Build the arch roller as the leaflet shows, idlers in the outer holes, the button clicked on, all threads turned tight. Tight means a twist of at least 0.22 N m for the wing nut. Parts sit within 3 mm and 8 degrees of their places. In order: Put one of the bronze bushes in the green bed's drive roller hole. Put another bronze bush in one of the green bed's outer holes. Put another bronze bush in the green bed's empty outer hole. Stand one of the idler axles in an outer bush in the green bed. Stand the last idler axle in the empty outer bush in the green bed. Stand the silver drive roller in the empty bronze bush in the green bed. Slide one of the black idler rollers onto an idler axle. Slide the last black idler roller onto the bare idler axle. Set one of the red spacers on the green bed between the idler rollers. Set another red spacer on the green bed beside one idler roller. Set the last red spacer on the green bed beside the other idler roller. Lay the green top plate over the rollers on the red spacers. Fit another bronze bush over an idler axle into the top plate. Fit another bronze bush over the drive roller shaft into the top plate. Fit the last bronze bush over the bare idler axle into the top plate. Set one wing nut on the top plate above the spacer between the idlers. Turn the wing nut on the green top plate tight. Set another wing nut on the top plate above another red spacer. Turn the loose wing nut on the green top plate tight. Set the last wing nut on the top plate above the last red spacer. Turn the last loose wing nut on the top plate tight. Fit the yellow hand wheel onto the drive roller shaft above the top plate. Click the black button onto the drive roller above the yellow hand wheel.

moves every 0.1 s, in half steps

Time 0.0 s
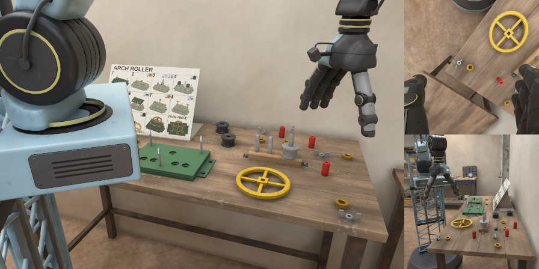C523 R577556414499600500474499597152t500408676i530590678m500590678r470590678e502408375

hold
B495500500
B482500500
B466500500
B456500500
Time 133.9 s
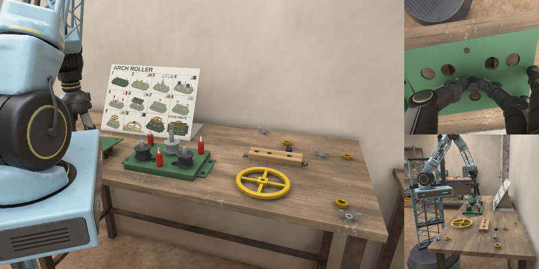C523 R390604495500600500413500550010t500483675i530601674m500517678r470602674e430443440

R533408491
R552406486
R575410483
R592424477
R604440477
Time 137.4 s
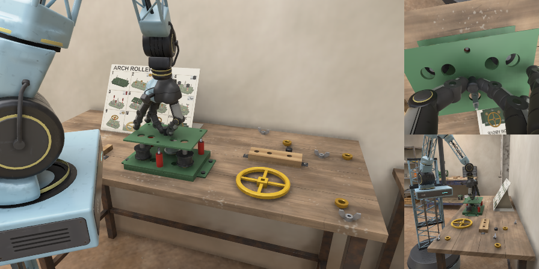C523 R468592477498600508414495551010t500483675i530601674m500517678r470602674e457431402

R499504497
R500498500
hold
hold
hold
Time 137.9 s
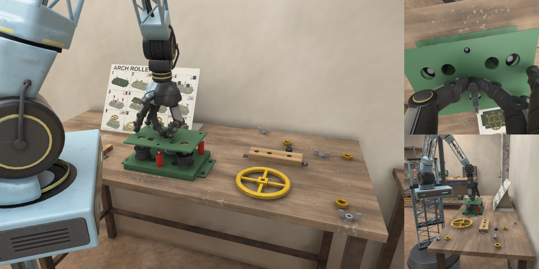C523 R468594477499600508414495551010t500483675i530601674m500517678r470602674e458432403

R501494498
R501500498
R500502500
R500500500
R500500500
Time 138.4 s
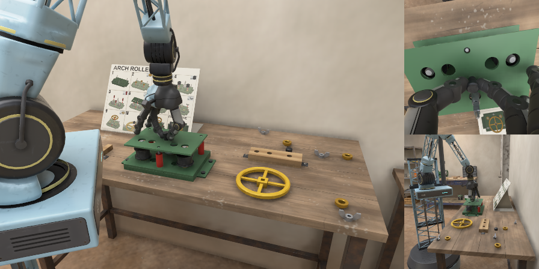C523 R468596478499600508414495551010t500483675i530601674m500517678r470602674e459433405

R498504499
R498506499
R499506497
R501504498
R498502499
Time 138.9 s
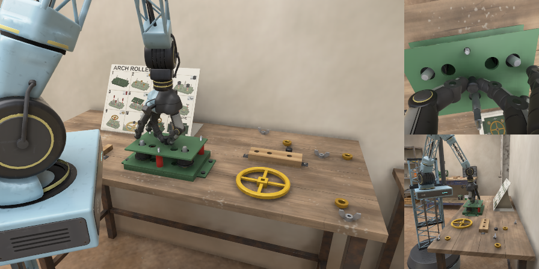C523 R468600477499600508414495551010t500483675i530601674m500517678r470602674e461434408

R500496500
hold
R501492498502500501500
hold
hold
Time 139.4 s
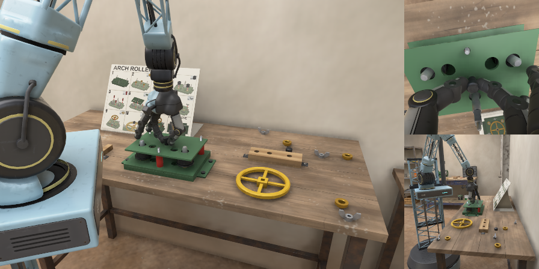C523 R468601478498600508414494551010t500483675i530601674m500517678r470602674e462435408

R498502499t500519491i500499500m500469484r500505497
Rt500507498i500499500m500489496r500502499
Rt500499500i500501500m500500501r500501500
Ri500501500m500501500r500499501
Rt500499500
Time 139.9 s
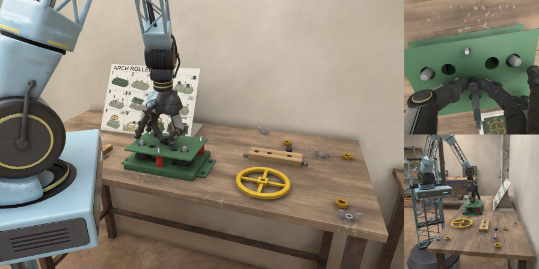C523 R468601478498600508414494551014t500482675i530602674m500519679r470603673e462435409

Rt500499500m500500499
Rt500496500i500504497m500502499r500504498
Rt500491501i500511493m500506499r500509494
Rt500486501i500513492m500510499r500515490
Rt500485501i500514490m500507500r500517487
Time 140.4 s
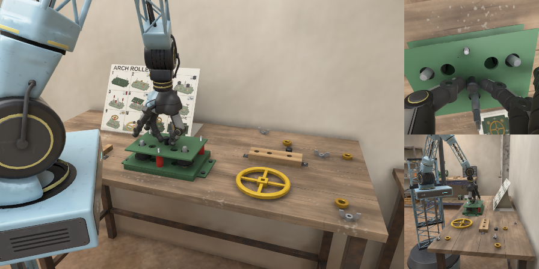C523 R468600478498600509414494551027t500475675i530612667m500526678r470612668e462435408

Rt500486501i500511492r500514489
Rt500488501i500505496r500509492
R501500498i500506495r500509492
R501486498t500493502i500505496r500505496
R501466498t500497501i500505496m500499500r500505496
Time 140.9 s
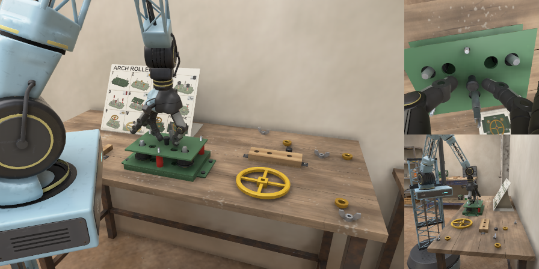C523 R468598478498600509414494551042t500463676i530620662m500528678r470622660e461434407

R499446497t500504500i500505496r500504496
R499438497t500507500i500504496
R500444500t500507500
R500456500t500505500i500503497r500504496
R500472500
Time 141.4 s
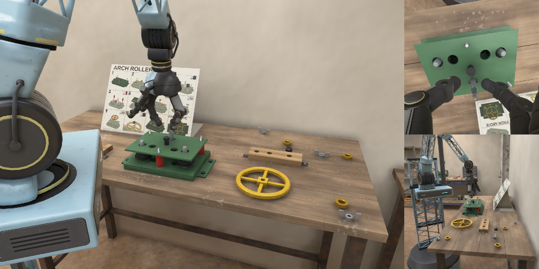C523 R468585477498600509414494551035t500469676i530621660m500527678r470621660e454429397

R500484500
R500492500
hold
hold
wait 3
Rt500497501m500503501
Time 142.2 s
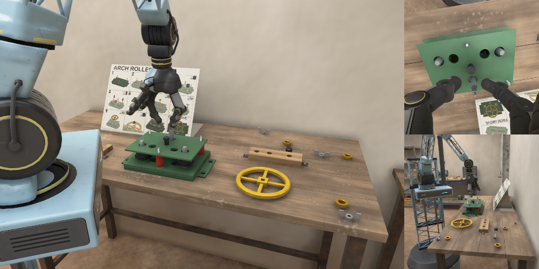C523 R468583477498600509414494551034t500470676i530622659m500527678r470621660e453428396

Rt500483505m500518505
Rt500459506m500541505
Rt500444500m500553500
Rt500451495m500546495
Rt500468493
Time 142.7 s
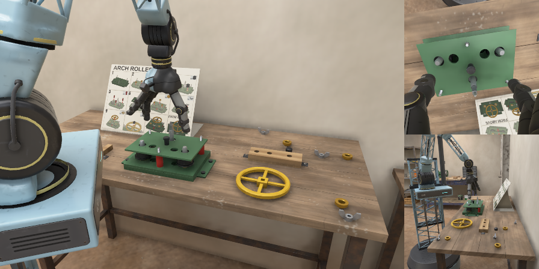C523 R468583477498600509414494551144t500416679i530622659m500583680r470621660e453428396

Rt500486495
hold
Rt500498499m500502500
R506494501t500502499i500502498m500496500r500503497
R516482505t500506500m500492500
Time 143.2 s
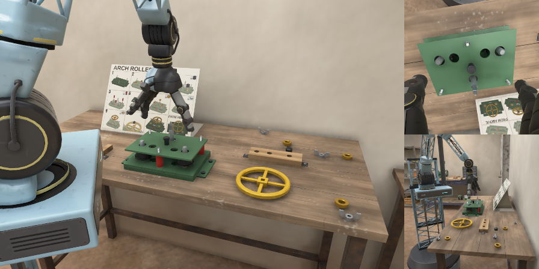C523 R469583478498600509414494551152t500410676i530622659m500588678r470621660e453428396

R540478511t500509500m500489500
R565488519498498499500t500510500m500490500r500504496
R591506527t500510500m500490500
R609522535498498499500t500508500m500489500
R620530537498498499500t500507499m500489499
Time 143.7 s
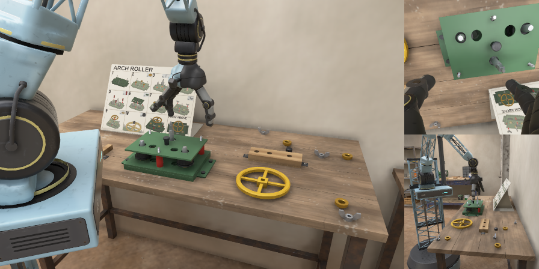C523 R490583484498600507414495550124t500423677i530621660m500571678r470620661e464432398

R621536538497496498500t500506499m500489499
R624538537t500507499m500489500e577554542
R623538539498496496500t500507500m500489501
R623538539t500508500m500488501
R623538539497496498500t500509500m500488500
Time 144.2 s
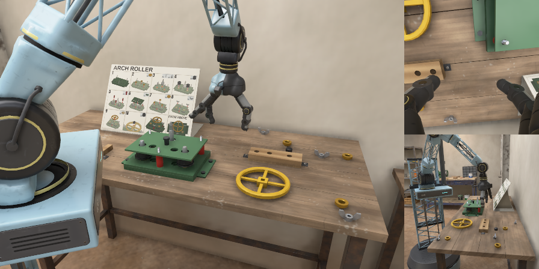C523 R522593495498600504412497547098t500433676i530621660m500554678r470620661e486448409

R624538537t500509500m500489497
R623538539499496497500t500509500m500489492
R621538538498496496500t500509500m500489487
R623538539t500510500m500489485
R621540538499498497500t500510500m500490489
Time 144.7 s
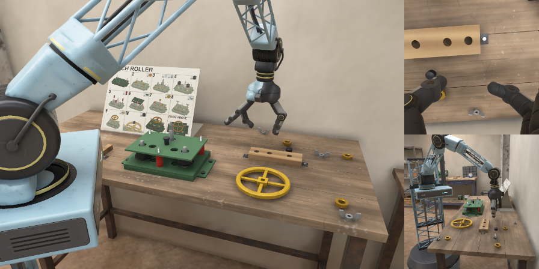C523 R555603505498600501410498544067t500445676i530621660m500535663r470620661e505469418

R618540536499498497500t500510496m500491494
R605536533499498497500t500510491m500497498
R587534530500498496500t500511487m500497500
R566532522500498496500t500511485m500498500
R545528514t500510489
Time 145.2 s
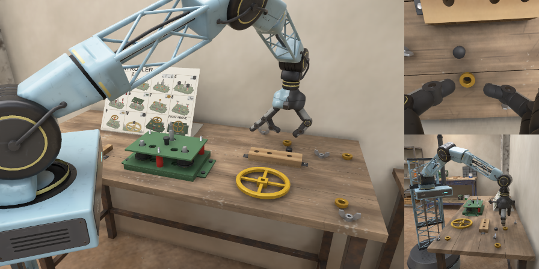C523 R578613512499600500409499542043t500463662i530621660m500529660r470620661e516493427

R526524511t500509494
R511516504t500500504i500502498m500493498r500504497
R502508501t500494504i500503497m500499500r500505496
Rt500498500m500501500
R497500501t500502497i500504496
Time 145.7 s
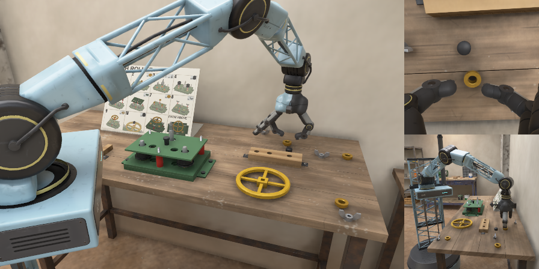C523 R581616513500600500409500542039t500463661i530620661m500526660r470623658e517498429

hold
R500500500
Rt500503499
Rt500503499i500503497r500502498
Rt500503500
Ri500503497
Ri500503497
Ri500506494
hold
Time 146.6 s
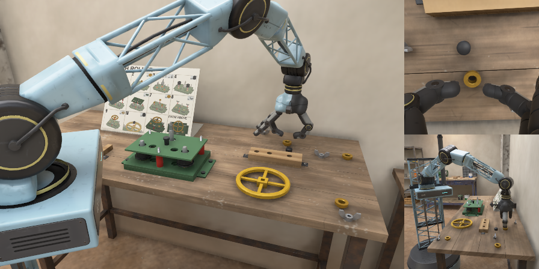C523 R581616513500600500409500542035t500470658i530618663m500528660r470623659e517497429

Ri500507494
R500506500
R497516501i500503497
R497524501i500503497
R498524499
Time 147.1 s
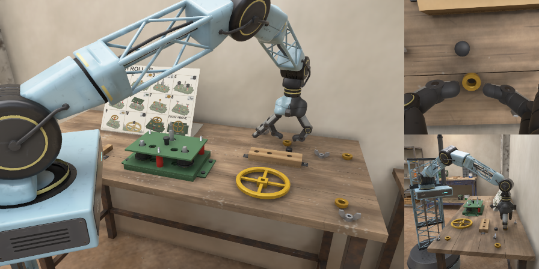C523 R580620513500600500409500542035t500470658i530621661m500528660r470623659e518499429

R498520499i500503497
R500512500i500505496
R500506500
hold
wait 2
Rt500504500i500502498m500497500r500502498
